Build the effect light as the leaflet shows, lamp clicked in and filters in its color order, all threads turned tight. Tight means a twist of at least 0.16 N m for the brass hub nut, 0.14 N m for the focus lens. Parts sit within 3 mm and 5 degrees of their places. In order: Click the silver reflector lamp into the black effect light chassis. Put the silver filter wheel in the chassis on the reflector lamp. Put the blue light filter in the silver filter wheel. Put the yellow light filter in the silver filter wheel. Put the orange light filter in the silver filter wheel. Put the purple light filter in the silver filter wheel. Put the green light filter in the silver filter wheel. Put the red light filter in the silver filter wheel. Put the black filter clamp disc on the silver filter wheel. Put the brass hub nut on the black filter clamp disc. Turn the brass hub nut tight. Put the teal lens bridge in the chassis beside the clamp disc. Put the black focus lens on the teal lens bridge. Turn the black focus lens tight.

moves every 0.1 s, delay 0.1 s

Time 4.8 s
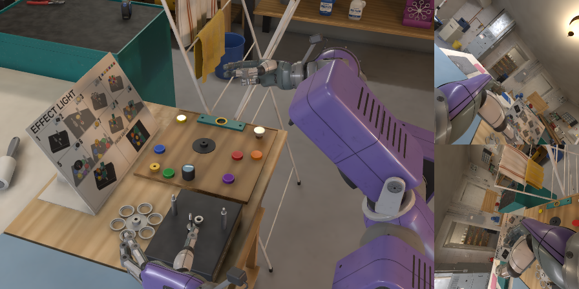C540 R510643481404494473473541587050t515514624i523579625m506579625r490540566e589674528 L476664381485508599599504515096t515512623i521394624m504394625r487393622e525735325

hold
hold
R500501499
R499503497498498499500
R497506494496495497500
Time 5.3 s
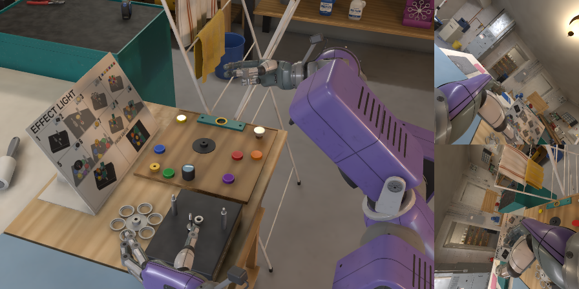C540 R510643481404494473473542587050t515514624i523579625m506579625r490540566e588674528 L476664381485508599599504515096t515512623i521394624m504394625r487393622e525735325

R495509491494493496500e505501502
R494513487492491494500e505499501
R495515483490488493500e507501502
R496517480487486492500e507503502
R497518477483485491500e507502501
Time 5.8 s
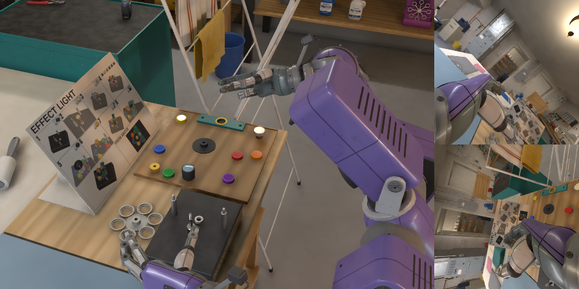C540 R508649474409498459465556575050t515514624i523579625m506579625r490540566e590675529 L476664381485508599599504515096t515512623i521394624m504394625r487393622e525735325

R499517473479484489500e508501502
R502515471475483489500e509503502
R505510470471483488500e511504504
R507505471466483487500e512505504
R509497473462484487500e512505503
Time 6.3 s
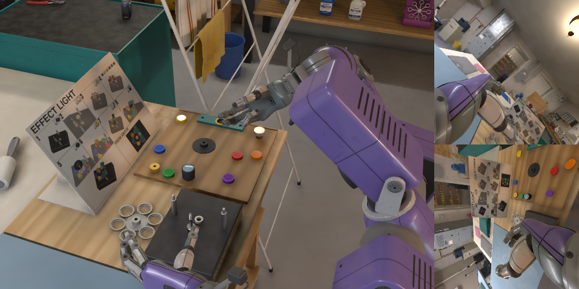C540 R509656459423490437462587533050t515514624i523579625m506579625r490540566e594676529 L476664381485508599599504515096t515512623i521394624m504394625r487393622e525735325

R509488478457486487500e512505502
R508478485453489487500e513505502
R505469495449491486500e514505502
R500463508446494486500e512505501
R494458522443498486500e514504501
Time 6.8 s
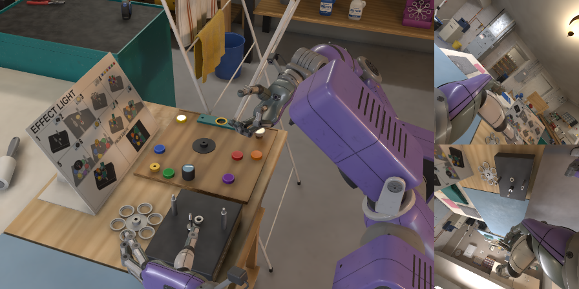C540 R512645452429456445484586452050t515514624i523579625m506579625r490540566e600678531 L476664381485508599599504515096t515512623i521394624m504394625r487393622e525735325

R488460537442502486500e514504501
R483465554440505485500e514507501
R478473570439509484500
R476486582439513484500
R477501590440516484500e514504500
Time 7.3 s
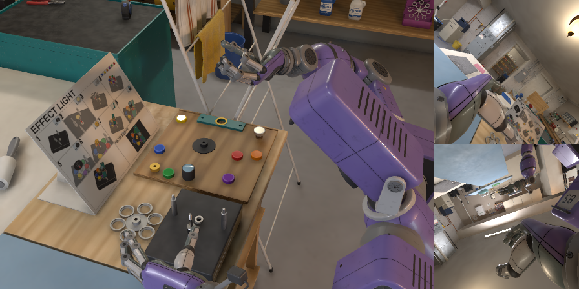C540 R504627480414449507490505401050t515514624i523579625m506579625r490540566e607680531 L476664381485508599599504515096t515512623i521394624m504394625r487393622e525735325

R481518595441518484500
R486536595443520483500
R493551592445522482500
R502562582448522481500
R511571572451523480500
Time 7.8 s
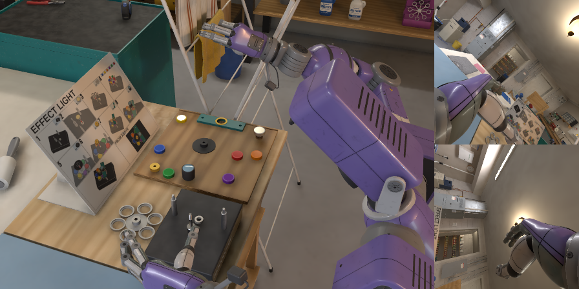C540 R497645528420512559451429449050t515514624i523579625m506579625r490540566e614683531 L476664381485508599599504515096t515512623i521394624m504394625r487393622e525735325

R519577560453524480500
R525577546457523480500
R531575534460521480500
R534567521465519481500
R535560511469517482500
